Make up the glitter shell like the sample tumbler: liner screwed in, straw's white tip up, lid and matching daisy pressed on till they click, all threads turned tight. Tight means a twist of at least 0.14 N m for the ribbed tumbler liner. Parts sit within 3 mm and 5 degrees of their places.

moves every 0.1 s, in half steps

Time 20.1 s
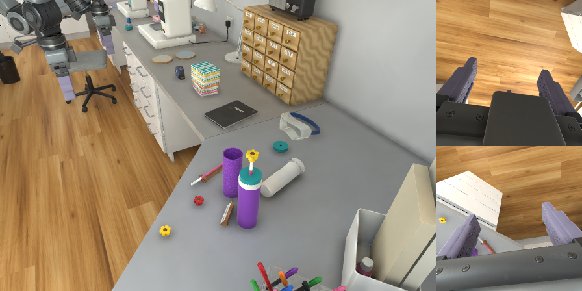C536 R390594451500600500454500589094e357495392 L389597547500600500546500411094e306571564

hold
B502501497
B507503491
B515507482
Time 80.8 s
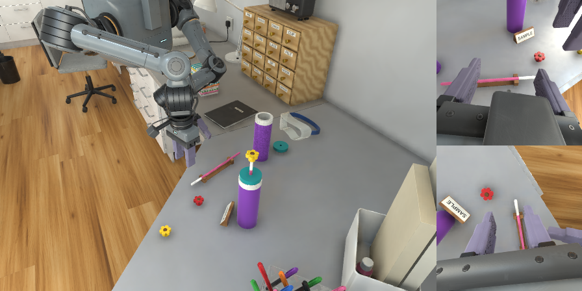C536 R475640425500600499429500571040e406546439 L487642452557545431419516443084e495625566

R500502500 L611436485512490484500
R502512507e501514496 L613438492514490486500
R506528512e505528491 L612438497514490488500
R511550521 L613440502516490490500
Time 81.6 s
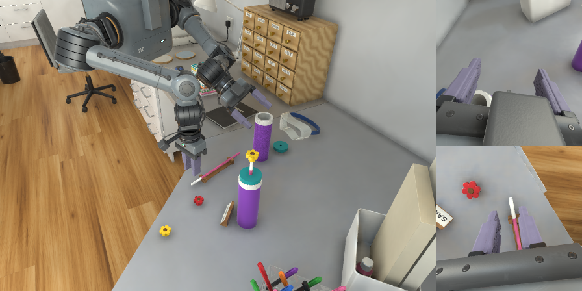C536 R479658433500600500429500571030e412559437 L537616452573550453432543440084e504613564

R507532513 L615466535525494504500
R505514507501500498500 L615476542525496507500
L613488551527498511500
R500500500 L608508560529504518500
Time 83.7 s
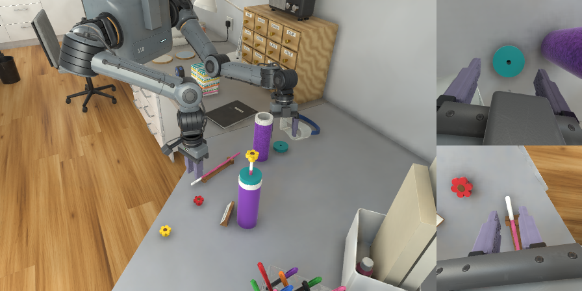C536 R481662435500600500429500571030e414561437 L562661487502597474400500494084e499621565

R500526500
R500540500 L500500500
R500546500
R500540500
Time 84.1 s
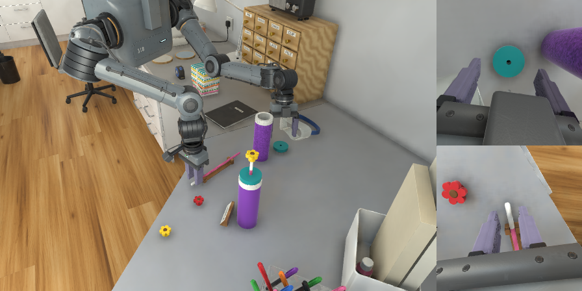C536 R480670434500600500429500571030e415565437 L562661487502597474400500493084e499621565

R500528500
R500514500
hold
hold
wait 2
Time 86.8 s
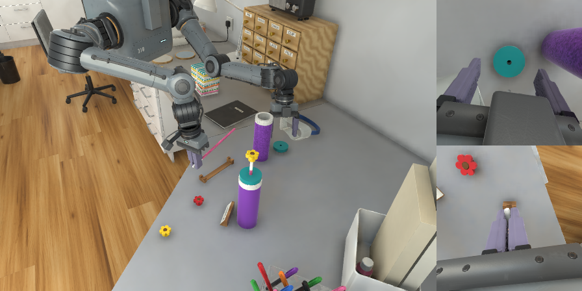C536 R483653439513599503416509554007e405558435 L562661487502597474400500493084e499621565

R531394555496430451500e404478493
R532394556490430449500
R535394556482432448500
R539394551478434444500
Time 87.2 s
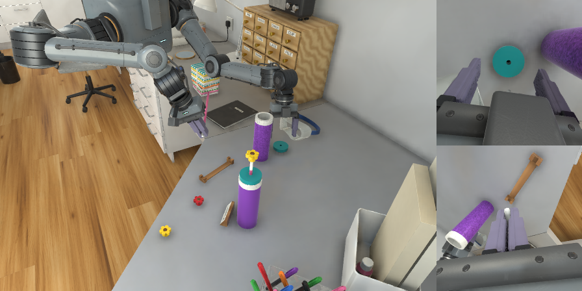C536 R489632450542590510409541510007e385555434 L562661487502597474400500493084e499621565

R544394547472438442500
R549398544466442443500e459506503
R557400540462446442500e473504502
R564404535456452440500e487506500
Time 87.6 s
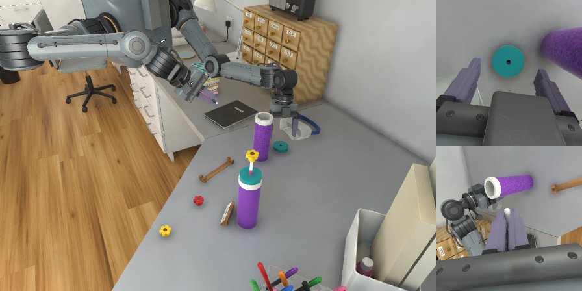C536 R501606461574565518448572454007e376557435 L562661487502597474400500493084e499621565

R568406533453458437500e501506498
R572408529450464438500
R578410524446470437500
R584412520442476434500
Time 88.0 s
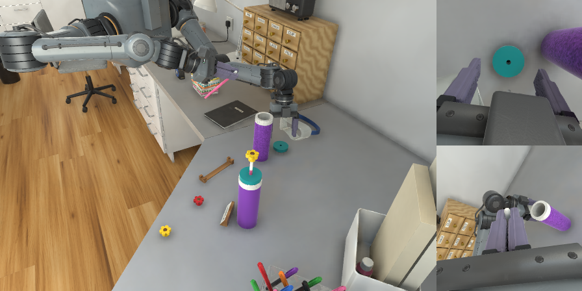C536 R517586468591533523499559419007e380557434 L562661487502597474400500493084e499621565

R584414520442482434500e559498496
R579418519443490437500e571496500
R576428517445496441500e577502502
R557458512459500455500e569510503
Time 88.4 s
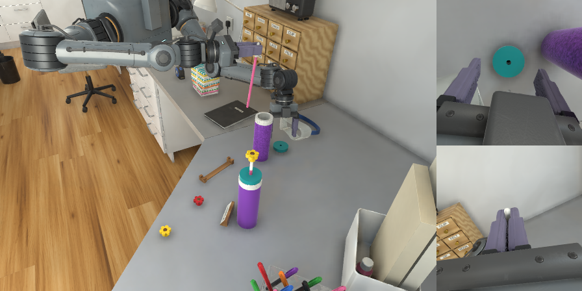C536 R534568472597499525525512404007e395557434 L562662487502597474400500493084e499622565

R529498508479500475500
R509520502492500491500
hold
hold
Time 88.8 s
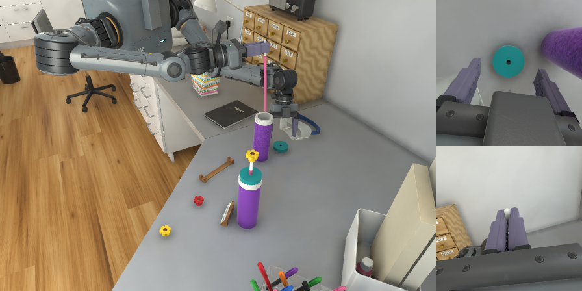C536 R538568473596490525525500403007e400559434 L562661487502597474400500493084e499621565

R503502500
hold
R500510500 L498508499
R500526500 L500518497
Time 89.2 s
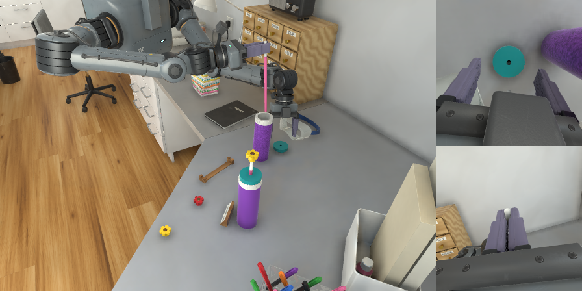C536 R538568473596490525525500403007e400560434 L562662487502597474400500493084e499621565

R500552500502500501500 L501532496
R502578501 L501544496
R500598503e521538499 L501546496
R499608502 L500536497
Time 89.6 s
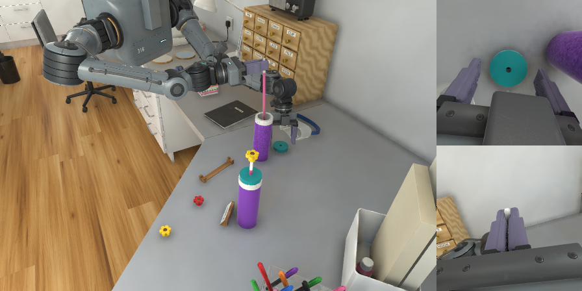C536 R538585473596491525525501403007e403567434 L562671486502597474400500493084e500621566

R500610500 L501520498500498500500
R500608500
R500594500e523546506 L500502500
R500570500e521530506
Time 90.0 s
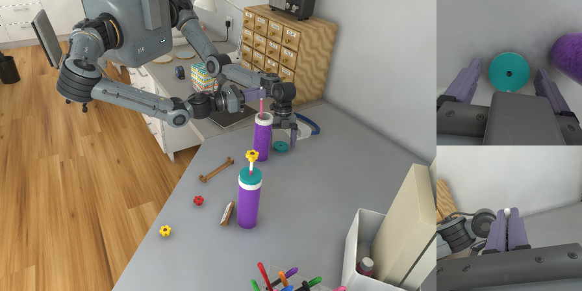C536 R538608473596491525525501403007e409578434 L562673486502597474400500493084e500621566

R500548500
R501536498
R500520500
R500508500
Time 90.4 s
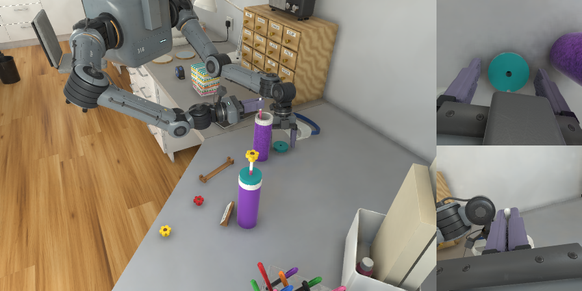C536 R538616473596490525525501403007e411583435 L562673486502597474400500493084e500621566

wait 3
R500500500500500500540 L500500500500500500460
R500500500500500500540 L500500500500500500460
R500500500500500500540 L500500500500500500460
R500500500500500500540
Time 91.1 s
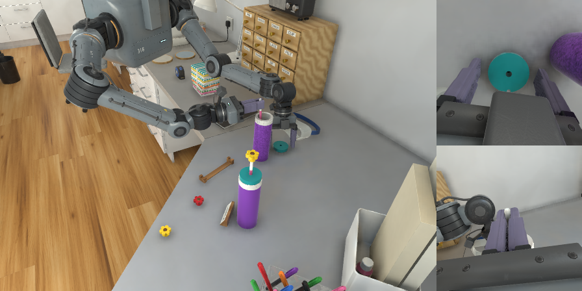C536 R538616473596490525525501403007e411583435 L562673485502597474400500493083e500621566

R500500500500500500540 L500500500500500500460
R500500500500500500530 L500500500500500500460
L500500500500500500490
L500500500500500500490
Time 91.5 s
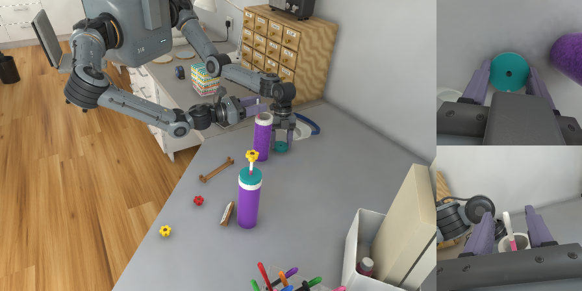C536 R538616473596490525525501403047e411583435 L562673485502597474400500493055e500621566

L500500500500500500490
hold
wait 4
R491498498
R479496494
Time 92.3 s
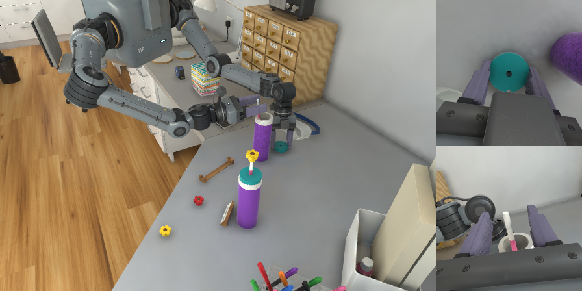C536 R538616473596490525525501403054e411583435 L562673485502597474400500493055e500621566

R463494486499506504500 L500500500
R446492478500516510500e434492486
R442496464499530517500e419492487
R444504451499542524500e428482491
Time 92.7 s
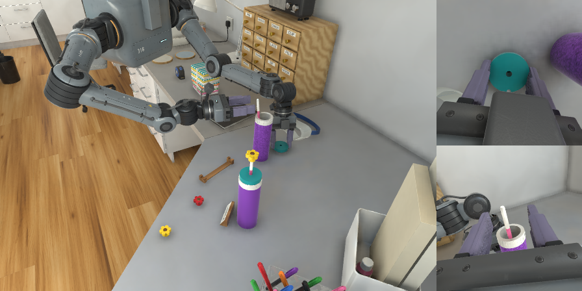C536 R529615469599496516516502401054e397581433 L562673485502597474400500493055e500621566

R441506436498550529500
R428508420499552530500
R417508412499552530500
R411510409499552530500
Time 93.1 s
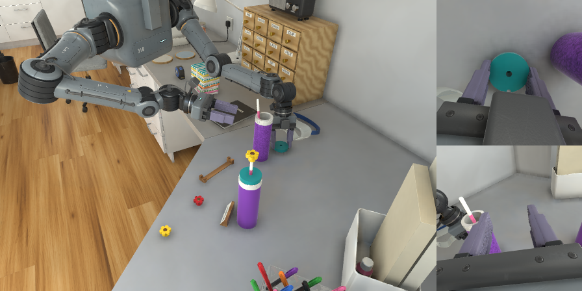C536 R512617451595520475474499403054e382576432 L562673486502597474400500493055e500621566

R416514413499548527500e447480506 Le501500498
R425522423497544526500
R432530434499542524500
R447544448501538521500
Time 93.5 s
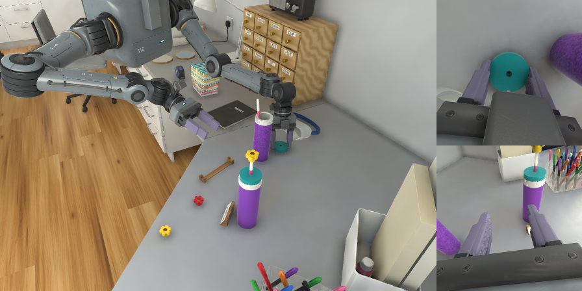C536 R494621435575536445444490418054e373573433 L562673485502597474400500493055e500621566

R461560462500536520500
R474556475498528516500e565524492
R485542483500518510500e548534497
R490530490501512506500e534526499
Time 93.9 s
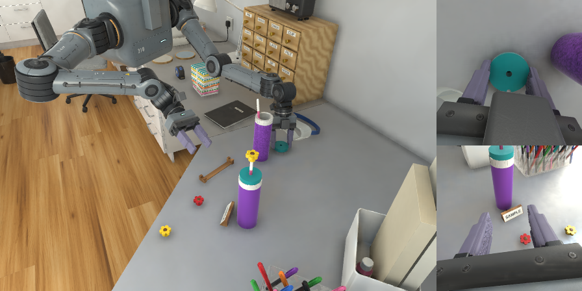C536 R488632428558543431430482430054e383577432 L562673486502597474400500493055e500622566

R497514495500506503500e521512499
hold
hold
hold
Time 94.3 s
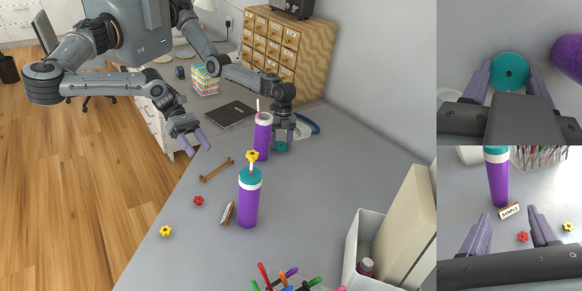C536 R487633428556544429429481432054e386578432 L562673485502597474400500493055e500621566

hold
hold
R500494500e500494500 L500494500e500492500
R500486500e500486500 L500484500e500484500
R500476500e500476500 L501476498e500474500
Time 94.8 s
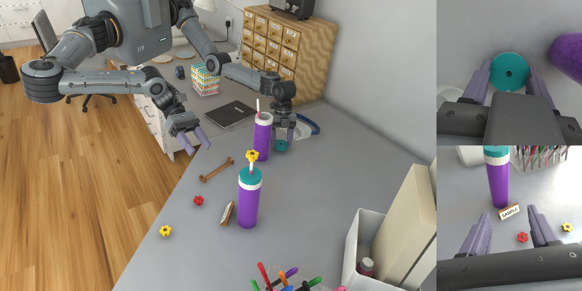C536 R487631428556544429429481432054e386577432 L562671486502597474400500493055e500620566

R500468500e500466500 L500468500e500466500
R502458501e500458500 L500458500e500458500
R502452501e503456500 L500452500e500456500
R500444500e504458501 L500444500e500456497
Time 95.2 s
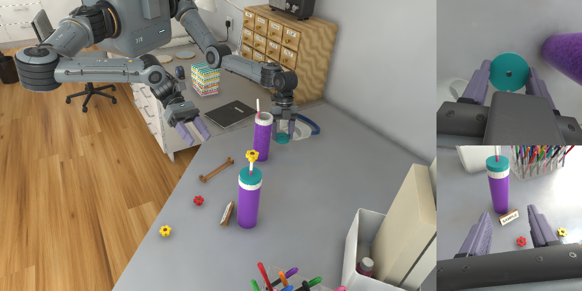C536 R487621428556544429429482432054e386568432 L562661486502597474400500493055e500611566

R500450500e503460500 L500450500e500458497
R500460500e500460500 L500458500e501458498
R500460500e500458500 L500460500e500458500
R500458500e500458500 L500458500e500458500
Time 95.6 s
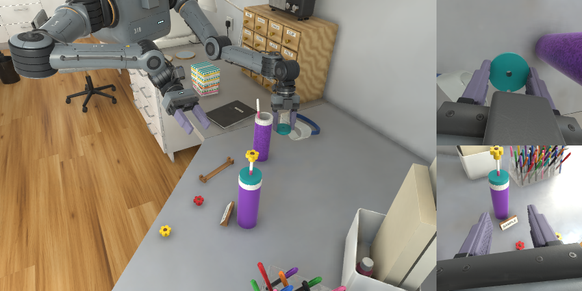C536 R487611428556544429429481432054e386559432 L562651486502597474400500493055e500602566

R500458500e500458500 L500458500e500458500
R500458500e500458500 L502458501e500458500
R500456500e500456500 L500458500e501456498
R500456500e500456500 L500456500e501456498
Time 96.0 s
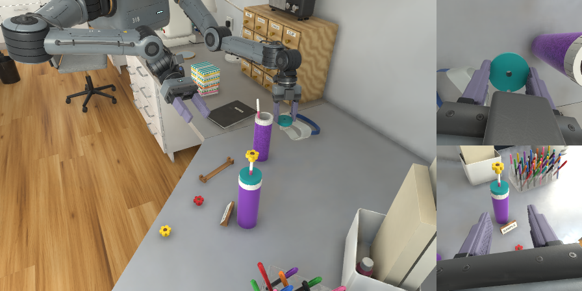C536 R487603428556544429429482432054e386550432 L562643486502597474400500493055e500592566

R500456500e500456500 L500456500e500456500
R500458500e500456500 L500458500e500456500
R500458500e500456500 L500458500e500456500
R500456500e500456500 L500456500e501456498
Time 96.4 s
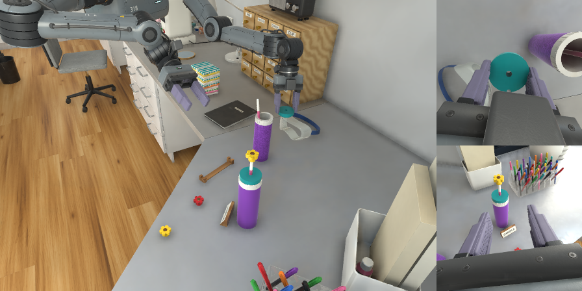C536 R487593428556544429429481432054e386540432 L562633486502597474400500493055e500583566

R500454500e500456500 L500454500e501456498
R500456500e500456500 L500456500e501456498
R500460500e500456500 L500458500e500456500
R500458500e500456500 L500458500e500456500
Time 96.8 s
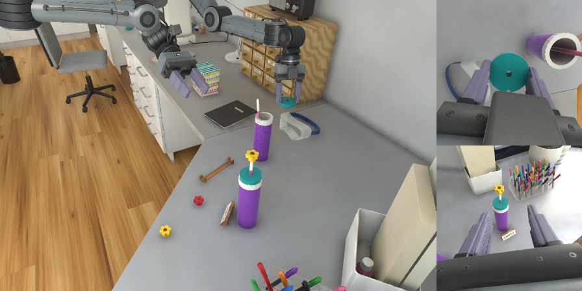C536 R487582428556544429429481432054e386530432 L562622486502597474400500493055e500573566

R500456500e500456500 L500458500e500456500
R500462500e498456499 L500460500e500456500
R500470500e497456500 L500468500e502458501
R500478500e497468500 L500480500e502470501
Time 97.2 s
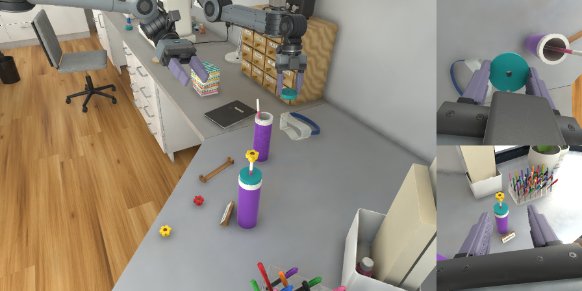C536 R487574428556544429429481432054e386520432 L562614485502597474400500493055e500563566

R500488500e498486499 L500488500e500486500
hold
hold
hold
hold
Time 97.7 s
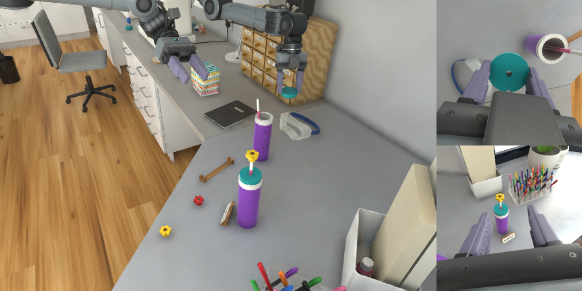C536 R487574428556544429429481432054e386519432 L562614485502597474400500493055e500561566

R495512491503500500500 L502488491
R489528481 L503476480500498500500
R482544468504500501500 L503464467
R478556460506502499500 L504456460500496500500
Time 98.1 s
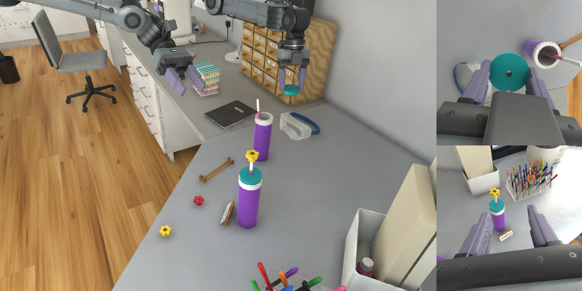C536 R484581423555546430428483432054e380517432 L562608480502597474400500491055e502556563

R472570452508502499500 L486450453500488500500
R466586443511502499500e464526507 L457450448503474500500
R460600438513500500500e469534506 L428464453503462500500
R461608439515500504500e489530504 L408482468500458500500
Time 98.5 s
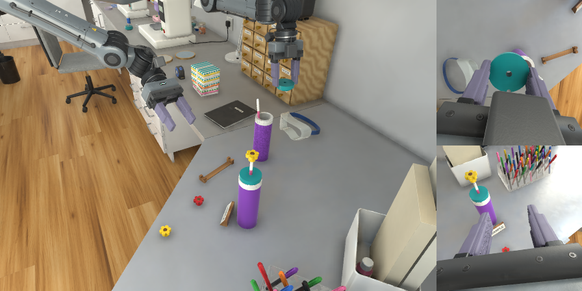C536 R478598412554551433427488432054e374521433 L554599471507597476404500474055e497552557

R465610444518500509500e504522501 L404502483498460499500
R466612450521498512500e516518500 L419512490498466499500
R467614451523498513500 L447520493499476502500
R470616454524498514500 L478524495
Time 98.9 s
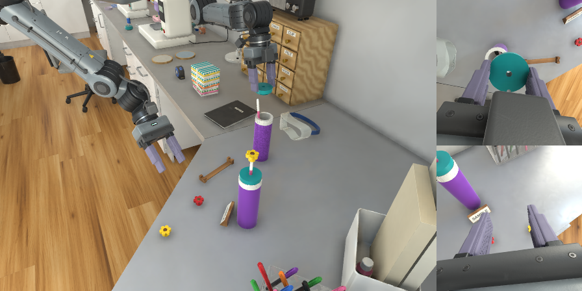C536 R471623400550564442429493430054e377526433 L536601468513597478413500450055e487563559

R471616456525498517500 L497522500
R469614458525498517500 L502510501
R470608461525498517500
R472598465523496516500
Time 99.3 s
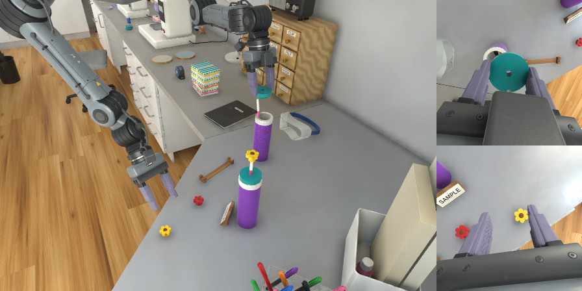C536 R463651389541581459431498428054e388534434 L536604468513597478414500449055e486564559

R479576471519498512500
R485552480511500509500
R493528489506500505500
R497510495
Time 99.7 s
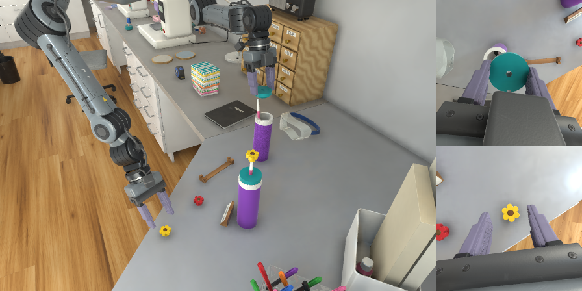C536 R461661386537587466432500427054e396542437 L536604468513597478414500449055e486564559

hold
hold
hold
L494510508
L486520517
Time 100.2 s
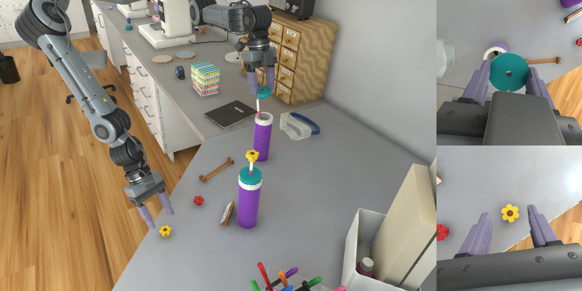C536 R461661385537587466432500427054e396542437 L536605468513597478414500450055e486565560

R499500502 L485524519
L489520514501500498500
L495516509
L500516503
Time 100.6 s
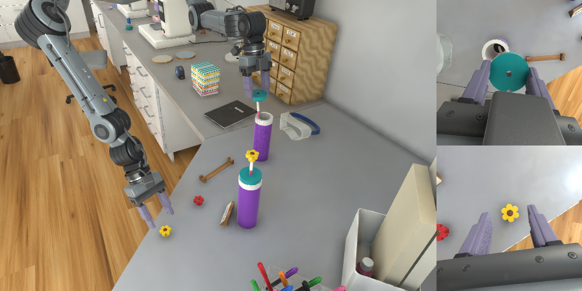C536 R461661386537587466432500427054e396542437 L533609472513597478414501450055e484570563

L504514501
L509512502
L519510505
L528506507
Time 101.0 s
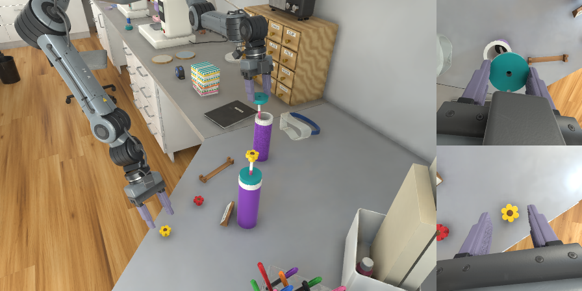C536 R461661386537587466432500427054e396542437 L535612472513597478414501449055e485569563

L529504505
L525504504
L513502503
hold
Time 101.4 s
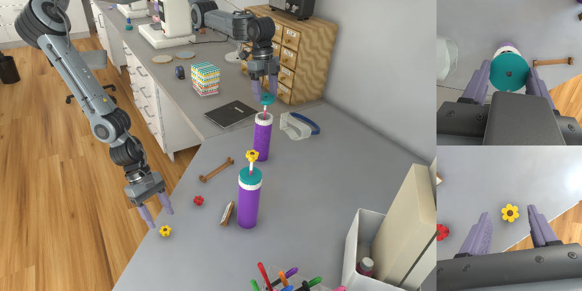C536 R461661386537587466432500427054e396542437 L541613473513597478414501449055e487568563

hold
hold
R503512500 L500516500
R504526498 L500536500
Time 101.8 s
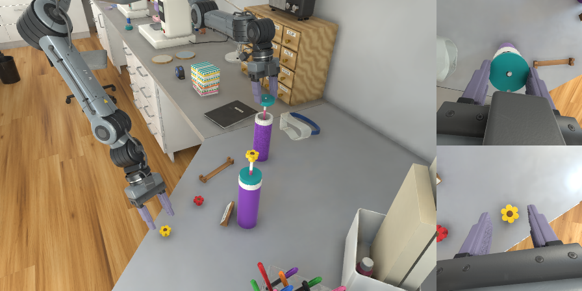C536 R461663385537587466432500427054e397543437 L541616473513597478414501449055e487568563

R505540497499500502500 L499554502499500502500
R508546493 L499560502
R508540496 L500550500
R505528497 L500534500
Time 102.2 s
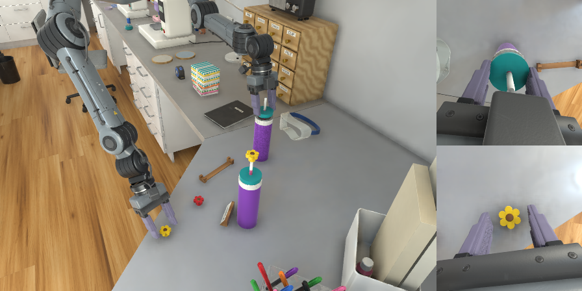C536 R462671385536587466432500427054e403552442 L540626474513597478414500449055e487568563

R502514497 L498524499
L500522500
L500520500
L499526502
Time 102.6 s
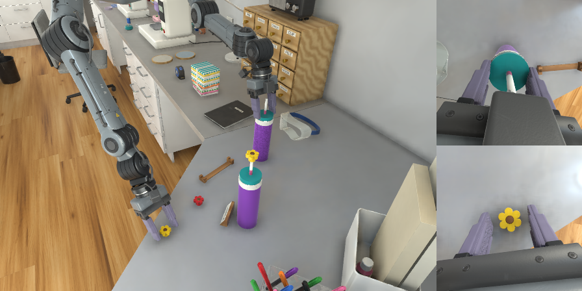C536 R463673384536587466432500427054e404554443 L541629473513596477414500450055e487568563

L498526506
hold
hold
hold
hold
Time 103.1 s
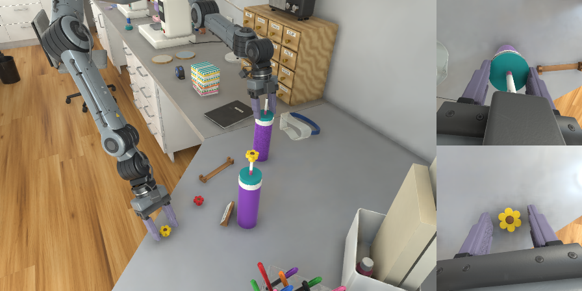C536 R463673384536587465432500427054e404554443 L541629473513597477414500450055e487567563

R494500501
hold
hold
hold
R498500503500500500460 L498514503500498500521
